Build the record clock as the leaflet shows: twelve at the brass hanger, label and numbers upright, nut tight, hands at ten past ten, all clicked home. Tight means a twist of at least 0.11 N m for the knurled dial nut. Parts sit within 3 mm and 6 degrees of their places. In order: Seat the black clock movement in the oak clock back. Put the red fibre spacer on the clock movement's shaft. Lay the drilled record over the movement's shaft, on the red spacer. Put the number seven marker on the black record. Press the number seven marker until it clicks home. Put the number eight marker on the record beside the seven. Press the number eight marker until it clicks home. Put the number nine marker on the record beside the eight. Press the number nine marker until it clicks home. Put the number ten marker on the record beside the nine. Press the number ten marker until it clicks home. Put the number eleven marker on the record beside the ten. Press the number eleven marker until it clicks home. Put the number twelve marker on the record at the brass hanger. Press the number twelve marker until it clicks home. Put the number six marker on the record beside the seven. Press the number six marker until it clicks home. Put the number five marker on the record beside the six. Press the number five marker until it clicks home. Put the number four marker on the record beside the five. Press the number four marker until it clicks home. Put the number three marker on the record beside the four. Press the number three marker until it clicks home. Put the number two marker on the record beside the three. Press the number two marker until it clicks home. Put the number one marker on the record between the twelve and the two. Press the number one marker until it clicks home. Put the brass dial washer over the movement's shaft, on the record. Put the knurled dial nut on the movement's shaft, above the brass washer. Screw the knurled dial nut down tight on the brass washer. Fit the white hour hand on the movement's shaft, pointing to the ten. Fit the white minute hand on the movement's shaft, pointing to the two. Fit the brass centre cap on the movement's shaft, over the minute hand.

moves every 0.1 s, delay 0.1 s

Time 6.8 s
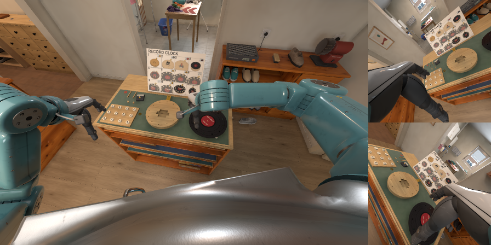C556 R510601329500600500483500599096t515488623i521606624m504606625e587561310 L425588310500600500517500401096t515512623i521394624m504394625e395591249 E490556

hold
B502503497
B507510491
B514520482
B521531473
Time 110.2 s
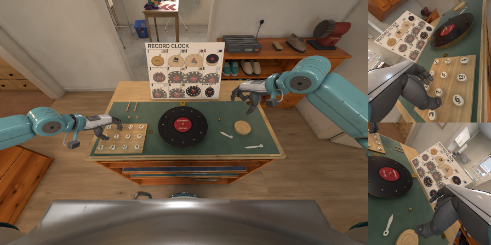C555 R558594338500600501449499586047t515505624i515589624m506543574e620565268 L418622321500600500440500420047t515484624i524422625m506422625e366545248 E500555

hold
hold
L500508500t500495500i500506500m500506500
L500515501
L500518501i500507499m500506499
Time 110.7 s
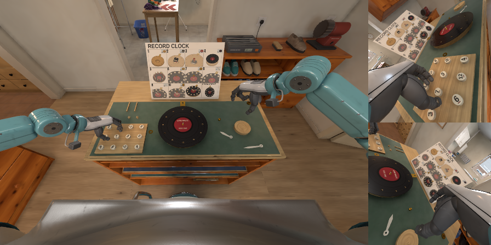C555 R558594338500600501449499586047t515505624i515589624m506543574e620565268 L418624321500600500440500420043t515482624i524425626m506425626e366545248 E500555

L500515501t500496500i500507500m500506500
L500509500500499501500t500496500i500506500m500505500
Lt500496500i500505500m500505500
L500500500500500500500t499496500i500506500m500506500
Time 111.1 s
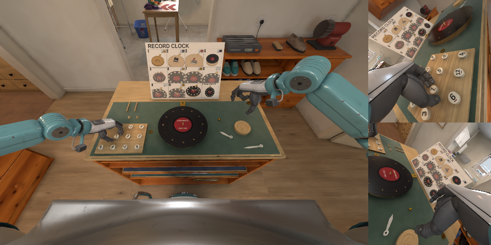C555 R558594338500600501449500586047t515505624i515589624m506543574e620565268 L418629322500600500441500420030t516477624i524433626m506432625e367548250 E500555

L500500500t499496500i500506500m500505500
Lt500495500i500506500m500505500
Lt500495500i500506500m500505500
Lt500495500i500506500m500505500
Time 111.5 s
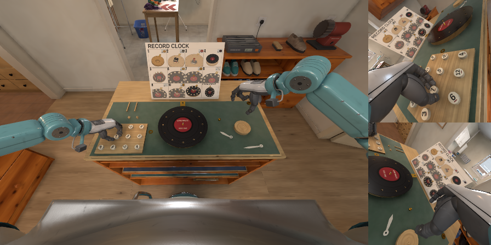C555 R558594338500600501449499586047t515505624i515589624m506543574e620565268 L418629322500600500440500420018t515472625i524440626m506438626e367548250 E500555

Lt500499500i500501500m500506500
Lt500497499i500504499m500501499
Lt501493498i499505498m500502498
Lt501494498
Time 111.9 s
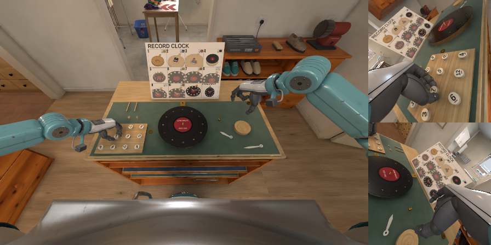C555 R558594338500600501449499586047t515505624i515589624m506543574e620565268 L418629322500600500440500420015t515472625i524441626m506441626e367548250 E500555

Lm500502499
L500499499
L500494499
L500488500
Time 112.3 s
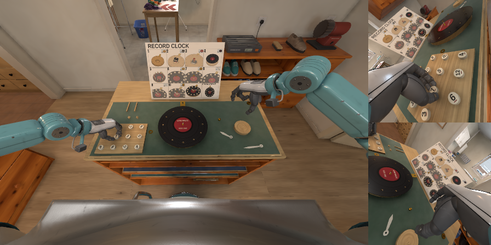C555 R558594338500600501449500586047t515505624i515589624m506543574e620565268 L418629321500600500440500420015t515471624i524442626m506441625e367548250 E500555

L504482499
L511478499500501500500t501494499
L527480499500503500500e501495508
L543485497500504500500
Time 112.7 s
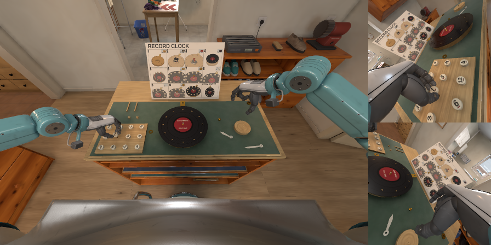C555 R558594338500600501449499586047t515505624i515589624m506543574e620565268 L422621321500600500440500420015t515471624i524442626m506441625e366546249 E500555

L552490496500505500500
L555495495500505500500
L556497495500505500500t501493499
L557497495500505500500
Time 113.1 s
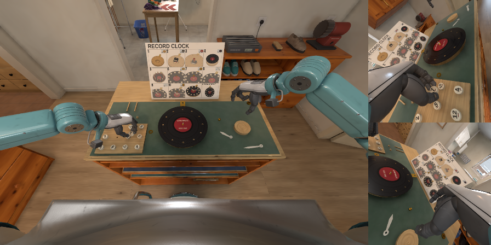C555 R558594338500600501449500586047t515505624i515589624m506543574e620566268 L443618319500600500434500425015t515471624i524442626m506441625e370549259 E500555

L557497495500506499500
L556497495500506499500
L555498494500505500500
L554500494500505500500e536515536
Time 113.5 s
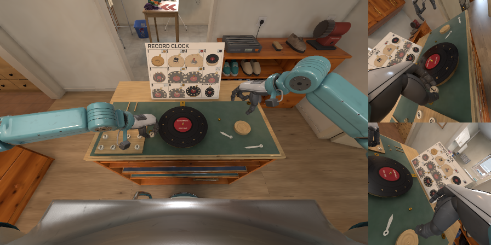C555 R558594338500600501449500586047t515505624i515589624m506543574e620565268 L467616317500600500428500430014t515471625i524442626m506441625e380557274 E500555

L546504496500504500500
L535509497500503500500
L520510498
L508509499
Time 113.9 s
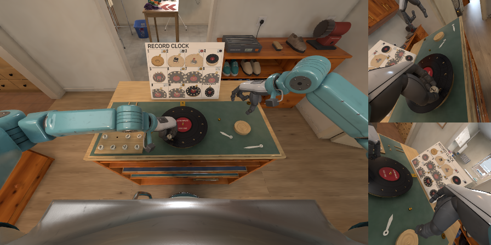C555 R558594338500600501449500586047t515505624i515589624m506543574e620565268 L485619315500600500425499434014t515471625i524442626m506441625e394563286 E500555

L501505500
hold
hold
hold
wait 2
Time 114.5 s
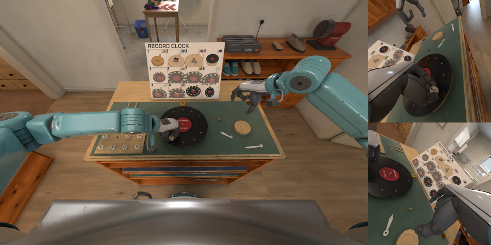C555 R558594338500600501449499586047t515505624i515589624m506543574e620565268 L486620315500600500425500434014t515471625i524442626m506441625e396565287 E500555

hold
L501503501500498499500
L501505502499495498500
L501506501
L500506501499498500500
L500506500
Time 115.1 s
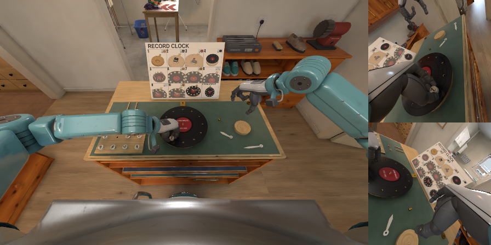C555 R558594338500600501449500586047t515505624i515589624m506543574e620565268 L486622316502600499428500431014t515471625i524442626m506441625e396567286 E500555

L500506500
L500505500
hold
hold
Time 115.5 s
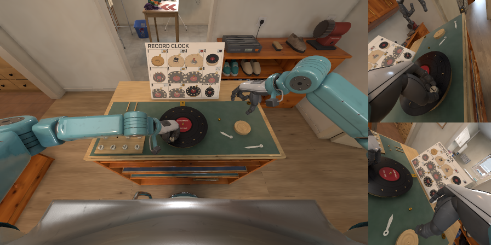C555 R558594338500600501449499586047t515505624i515589624m506543574e620565268 L486624316501600499428500430014t515471625i524442626m506441625e396568286 E500555

Lt501497499i500502499m500501499
Lt501500500i500500501m500501500
Lt500501500i500499500m500499500
Lt500502500i500498500m500498500
Lt500502500i500498499m500497500
Lt500503500i500497500m500497500
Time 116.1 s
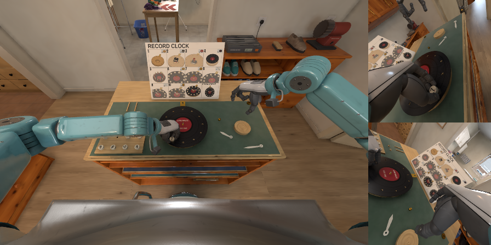C555 R558594338500600501449499586047t515505624i515589624m506543574e620565268 L486624316501600499428500430018t515473625i524440626m506440625e396568286 E500555

L500500500t500506499i500488499m500492500
Lt500505500i500488499
Lt500502500i499490499
Lt500498500i499499500m500498500
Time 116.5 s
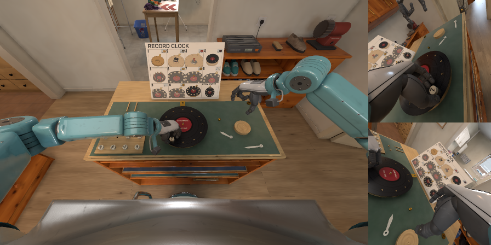C555 R558594338500600501449499586047t515505624i515589624m506543574e620565268 L486625316501600498428500430033t515478624i524429625m506432625e396568286 E500555

L500496500
L500490500i500503501
L503488503502500498500
L507491509506500496500
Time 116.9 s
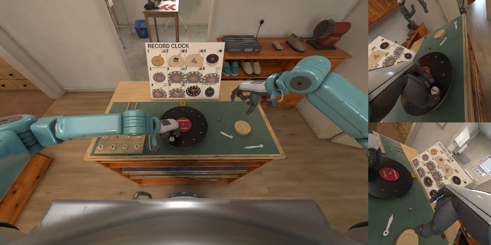C555 R558594338500600501449499586047t515505624i515589624m506543574e620565268 L486622316502600499428500430031t515476624i524430626m506431625e396567286 E500555

L508498511507500495500
L506505507505500497500
L503509503503500498500
L501511501
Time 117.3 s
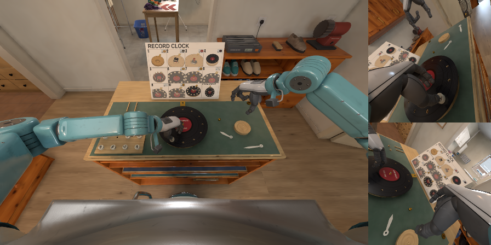C555 R558594338500600501449499586047t515505624i515589624m506543574e620565268 L489621320507600507428510431031t515477624i524431626m506431625e397569286 E500555

L500513501
Lt501498500
L499513501
Lt501496501
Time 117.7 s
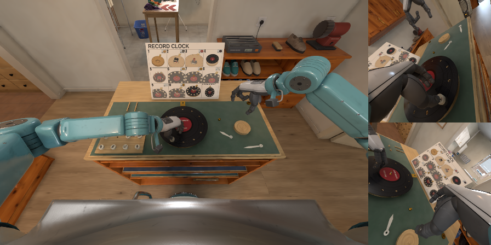C555 R558594338500600501449499586047t515505624i515589624m506543574e620566269 L490622320507599507428510431032t515478624i524431626m506431625e397569286 E500555

hold
L499508501t501503501i500493500m500493500
L499502501t501507500i500491499m500491500e499498499
L494494503501502500500t501509500
L483486506501506500500t500509500i500497500
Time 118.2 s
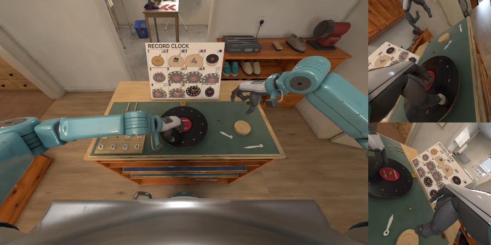C555 R558594338500600501449499586047t515505624i515589624m506543574e620566268 L489621320507600506428509431038t516478624i524425626m506425625e397569286 E500555

R500500499 L471485509500512501500t500504500
L460491514499517502500t499500500
L454496517498520503500
L451498518498520503500
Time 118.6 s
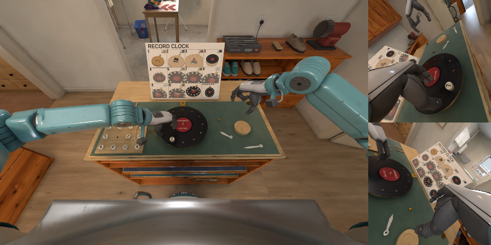C555 R558594338500600501449499586047t515505624i515589624m506543574e620566268 L478617324505600505418507443049t515486625i524422625m506422625e388558284 E500555

L451500519498520503500t500499500
L452502518499520503500
L457504516499519502500
L463507513499517502500
